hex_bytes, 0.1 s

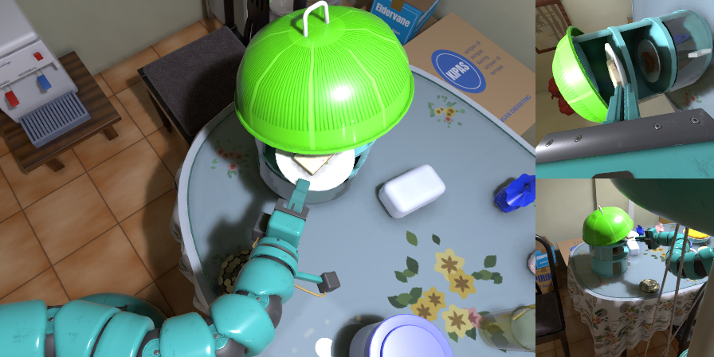R 63 572 231, 33 29 90, -9 96 -27, 3. Camera 833, 1 92 40, 100 -1 0

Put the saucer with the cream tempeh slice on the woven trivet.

80483473B7F3890822FEE
